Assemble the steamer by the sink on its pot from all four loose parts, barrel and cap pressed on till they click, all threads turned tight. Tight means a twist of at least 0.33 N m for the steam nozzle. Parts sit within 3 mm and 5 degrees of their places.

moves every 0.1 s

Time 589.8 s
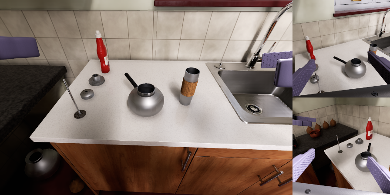C541 R542519291418532548557528577128e625567269 L449517305544529585590489457128e376559245

hold
B503500494
B511500479
B519499462
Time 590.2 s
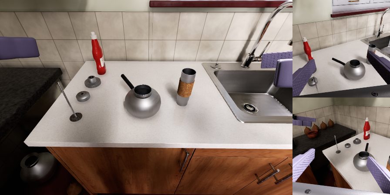C541 R542519291418532548557528578128e624567270 L449517305544529585590489457128e376559243

R501501502 L501501503 B523499455
B521499460
B513500475
hold
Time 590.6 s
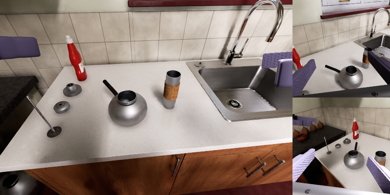C541 R542519291418532548557528577128e625567269 L449517305544529585590489457128e376559244

R499499498 L499499497
hold
R500500501
hold
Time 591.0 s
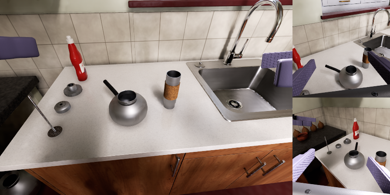C541 R542519291418532548557528577128e625567269 L449517304544529585590489457128e376559245

hold
L500500500
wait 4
L498501501499499499500
L494502503498499498500e496501491
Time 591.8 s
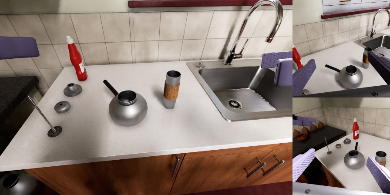C541 R542519291418532548557528577128e625567269 L448517305544530585590488458128e376559245

L490502505498498497500e492499482
L485504507497497496500e490497475
L482505509496496495500e489496470
L478505511496495494500e489493466
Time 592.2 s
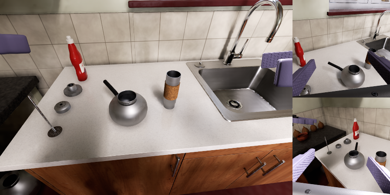C541 R542519291418532548556528578128e625567269 L441519308542531585591479463128e372559235

L475504512496494493500e489487462
L473504512495493493500e489481461
L471502513496492494500e490475459
L471501514497492495500e492470458
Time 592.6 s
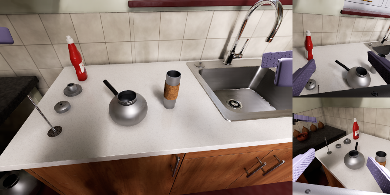C541 R542519291418532548557528578128e625567269 L429520314536533587591469475128e367551218

L471500516497492496500e495463463
L474498517498493497500e500458470
L477496518499493498500e502454474
L481494519500494499500e505452482
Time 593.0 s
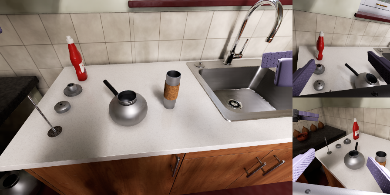C541 R542519291418532548557528577128e625567269 L418519322528534590592464485128e367533204

L486493520500495500500e507453490
L492493522501497501500e509455497
L497493522501498502500e511456503
L501494521501499502500e512460507
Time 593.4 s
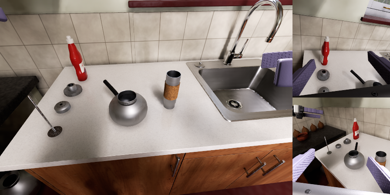C541 R542519291418532548557528577128e625567269 L416516331523534591593466489128e371512202

L504496520e512466509
L506497518502501501500e511473510
L507497515
L507498511501501501500
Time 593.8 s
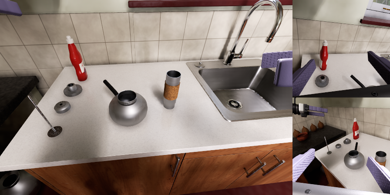C541 R542519291418532548557528577128e625567269 L418515339524533591594467487128e376499206

L505499508
L502500504
hold
hold
hold
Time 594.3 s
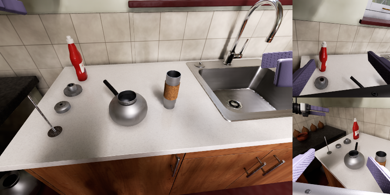C541 R542519291418532548557528577128e625567269 L419515340524533591594468487128e377497208

L495504497502502499490
L489508492504505498500
L481513488506508497500e476562490
L476517487508511497500
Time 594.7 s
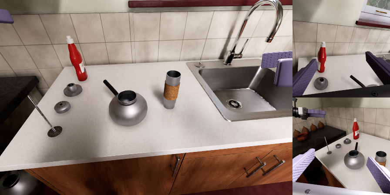C541 R542519291418532548556528578128e625567269 L413519337533526591591466476118e370512206

L473524487509512497500
L470532488510513497500
L471538494511513499500e508583506
L475544504509511502500e512563514
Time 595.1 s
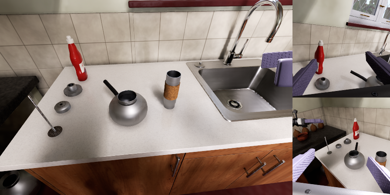C541 R542519291418532548556528578128e625567269 L401534333551511585583468454118e368552205

L484547515506507504500
L492547525503504507500
L499545533499500509500
L505543538496497510500
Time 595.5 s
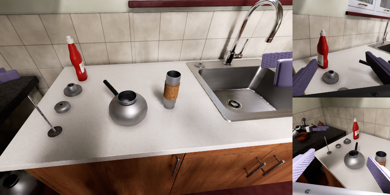C541 R542519291418532548557528577128e625567269 L398554345554514583584478450118e372566216

L509540540494495511500
L511537542493494512500
L513536542491493512500
L515535542489493513500
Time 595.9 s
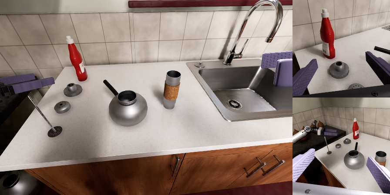C541 R542519291418532548557528577128e625567269 L405570363544532584590488458118e374567231

L514532539488493514500e513497543
L513529534488493513500
L509524525489494511500
L504516514492496508500
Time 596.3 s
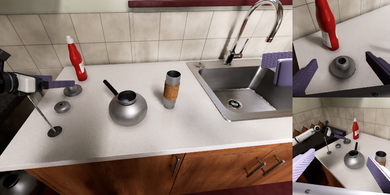C541 R542519291418532548557528577128e625567269 L410582376530553580594498466118e381565249

L500509506495498505500
L499504502
hold
hold
hold
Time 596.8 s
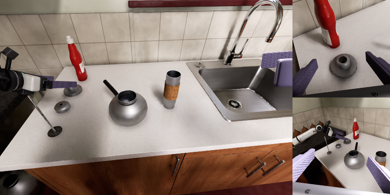C541 R542519291418532548557528577128e625567269 L410584377527556578594500467118e382564252

L501506502
L503514506
L506524511
L507529514
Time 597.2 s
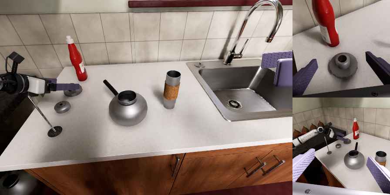C541 R542519291418532548557528577128e625567269 L411589380528556578594500467118e384566254

L505526512
L503518509
L502510505
L501506502
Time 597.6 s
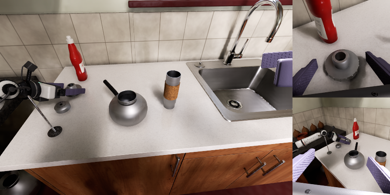C541 R542519291418532548557528577128e625567269 L413598384528556578594500467118e388569257

hold
hold
L500499500500500500460
L500499500500500500460
L500500500500500500460
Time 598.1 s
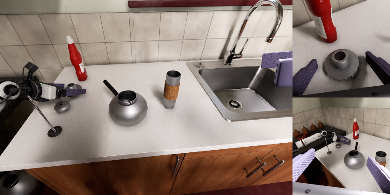C541 R542519291418532548557528577128e625567269 L413599384527556578594500467118e388569257

L500500500
L500500500500500500460
L500500500500500500460
L500500500500500500490
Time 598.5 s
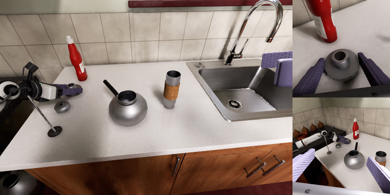C541 R542519291418532548557528577128e625567269 L413599384527556578594500467081e388569257

L500500500500500500490
L500500500500500500490
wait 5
R504502504501499497484 L500494500
R509505510503498494500 L500486500
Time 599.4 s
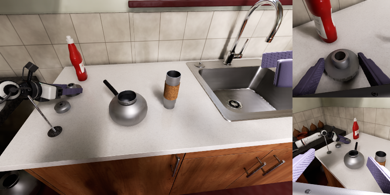C541 R543519292418533548557527578128e625566269 L413598384527556578594500467081e388569257

R514511518505496490500 L502472498500502500500
R517515526507495487500 L506461495500504500500
R516518530508494485500 L511453489500505500500
R513520532508494484500 L515451483500505500500
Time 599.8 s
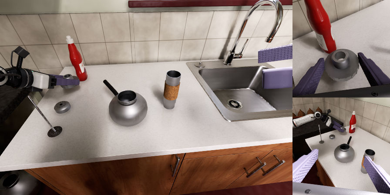C541 R549525302422543545553509584112e624568269 L416582381531556577593500463081e385563257

R510521533508493484500 L520453478500505500500
R507521534508492484500 L525457474500505500500
R503521534507492484500 L529463470500506500500
R499521533507492484500 L532469466500506499500
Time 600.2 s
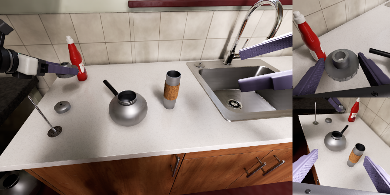C541 R552534317428556541542488590112e625565270 L426563370536556575590501456081e381557255

R496521532507491485500 L535477462500506499500
R493522532507490485500 L537483460500506500500
R490522531507490485500e494488518 L538492459500506500500
R487521530507490486500e485494526 L538499459499506499500
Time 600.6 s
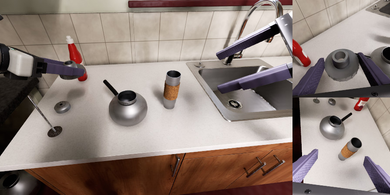C541 R550544331437568536522471593112e625558275 L442556353542556572586501449081e378556250

R483520528506489486500 L538507459499506499500
R480520527505488486500 L537513460500506500500
R477519524505488486500 L534519464500506500500
R475518521505488487500e476492527 L527521471499505499500
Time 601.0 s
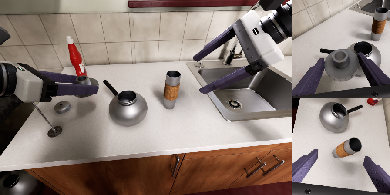C541 R541553342446578531498463593112e615556288 L457561336548556568582501442081e376558245

R473517519505487487500e476489525 L518519482499504499500
R473515515504488488500e475490523 L509514490
R477510510502491491500e483489516 L503507496
R485505505502494495500e490488510
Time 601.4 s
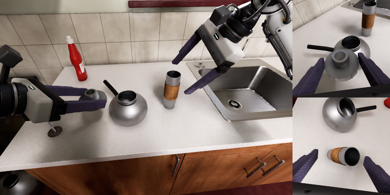C541 R530560349456586526475461588112e606552298 L462567330550556566580500439081e376561242

R493502501501497498500e498493503
R498501500
hold
hold
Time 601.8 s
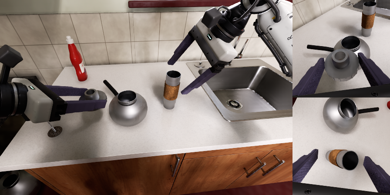C541 R528561349457587525472461587112e605550299 L462567330550556566579500439081e376561242

L510500507
L522499515
L535500523
L542502528
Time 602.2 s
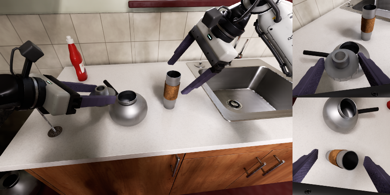C541 R528560349457587525472460587112e605550299 L471567336550556566579500439081e383563253

L541508527
L534513523
L521516514
L508517505
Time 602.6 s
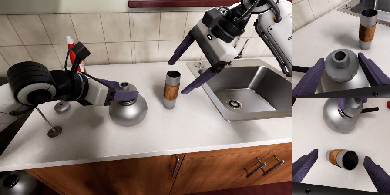C541 R528560349457587525472460587112e605550299 L486572346550556566580500439081e395567265

L502513500
L500506500
hold
hold
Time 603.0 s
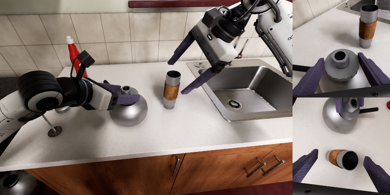C541 R528560349457587525472460587112e605550299 L486575346551556566579500439081e395569264

hold
L500501500500500500525
hold
hold
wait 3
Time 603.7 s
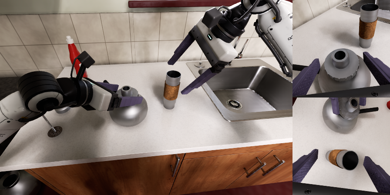C541 R528560349457587525472460587112e605550299 L486576346550556566579500439106e395570264

hold
hold
L498494498
L495487495500500500460
L493479493496496498460
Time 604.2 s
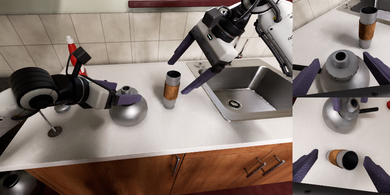C541 R528560349457587525472460587112e605550299 L485572344550556566580499440105e394568264

L491475494492492497460
L491473498489490496460
L490473502487488495476
L487474506486488494500
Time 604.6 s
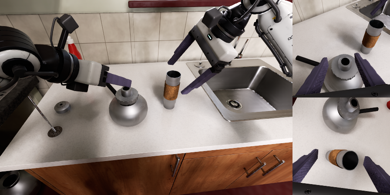C541 R528560349457587525472460587112e605550299 L480560344544564563588484455054e396561270

R499500500500500500494 L485477509486488495500
R497500500501498498500 L482482513486487495500
R493500499501496497500 L481487516487487495500
R486500498501493494500e487490510 L479494519487487495500
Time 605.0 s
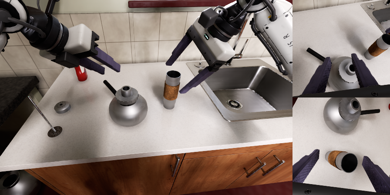C541 R526560349459588524467461586106e603549300 L472553350538573556593470477050e400551276

R479500497501490491500e482480514 L479500520487488495500
R474499497501487490500e479474515 L479506520487488494500
R472499497501485489500e474475515 L479510520487487494500
R472500497501485489500e470475515 L481514519487487495500
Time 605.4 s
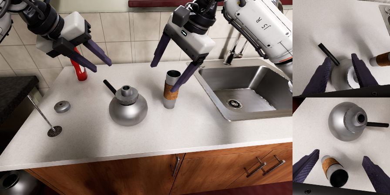C541 R515560348469593518444467576106e594539306 L463556359535581547591459502050e404547279

R471500496500485489500e469472512 L483516519487487495500e505497502
R471500496499484490500e466471510 L483518518487487495500
R471500497499484490500e466473507 L484519517487487495500
R472500497499484490500e463475505 L487520517487487495500
